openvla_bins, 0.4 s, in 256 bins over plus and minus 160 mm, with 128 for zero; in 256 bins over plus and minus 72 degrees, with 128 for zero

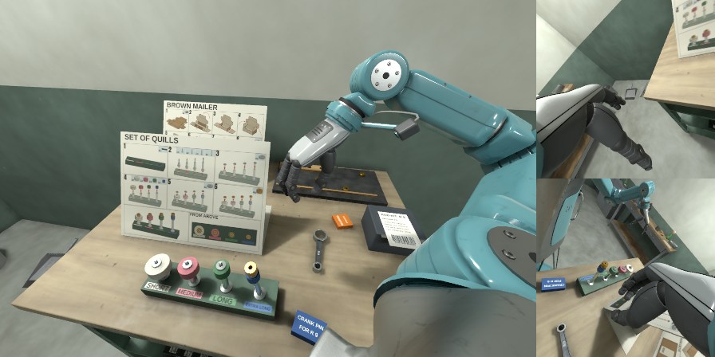R 73 26 394, -1 81 59, -96 16 -24, 29, tips 15 24 124, 24 69 125, 7 69 125. L -465 227 213, 0 80 60, 72 41 -56, 96, tips 15 12 123, 21 -106 124, 4 -106 125. Base. Head -46 36. Camera 1309, 0 -81 -59

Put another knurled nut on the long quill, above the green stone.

174 114 185 128 150 144 78 128 128 128 128 128 128 128 128 128 128 128 128 128 128 128 255 128 128 128 128 128 128 128 128 128 128 128 128 128 128
